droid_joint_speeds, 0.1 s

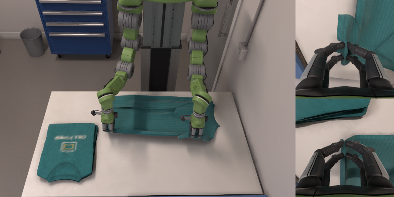R joints 17 -5 43 74 132 135 -62, 502 -316 60, 9 0 -100, -99 8 -9, 0, tips 18 -8 145, 18 7 144, -18 8 144, -18 -8 144. L joints -6 8 45 62 124 141 130, 579 151 123, 11 0 -99, -99 2 -11, 0, tips 18 9 144, 18 -7 143, -18 -8 144, -18 8 144. Torso joints 726. Base. Camera 1396 -152 1336, -66 3 -75, 2 100 3

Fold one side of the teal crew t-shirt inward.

[0.04, -0.22, 0.09, 0.24, 0.03, 0.00, -0.04, 1.00, 0.000, 0.000, 0.000, 0.000, 0.000, 0.000, 0.000, 0.000, 0.000, 0.000, 0.000, 0.000, 0.00, -0.47, 0.43, 0.28, -0.25, 0.30, -0.26, 1.00, 0.000, 0.000, 0.000, 0.000, 0.000, 0.000, 0.000, 0.000, 0.000, 0.000, 0.000, 0.000, 0.000, 0.000, 0.000, 0.00]
